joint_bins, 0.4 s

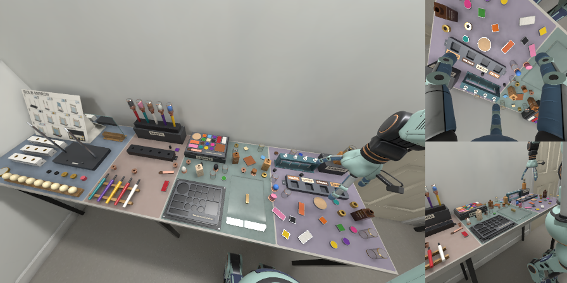R joints 26 8 113 4 52 -119, 367 -182 230, 0 0 -100, 0 100 0, 142, tips 0 -82 147, 71 41 147, -71 41 147. Torso joints 284. Base. Camera 49 225 713, 65 12 -75, 18 -98 0

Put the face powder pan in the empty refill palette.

136 139 127 130 119 156 222 128 138 128 120 123 128 136 123 128 128 128 128 128
